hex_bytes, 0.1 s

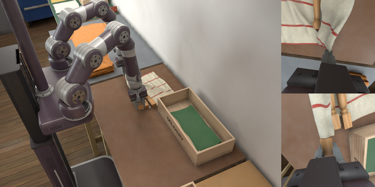R -67 1031 1066, 8 100 6, 95 -9 31, 31. L -168 1039 1384, 1 100 0, -93 1 -37, 3. Base. Camera 1923, -4 66 75, 100 6 0

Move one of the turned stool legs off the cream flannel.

7FF78484582F8077E7C567FC891847800800800F20800800800
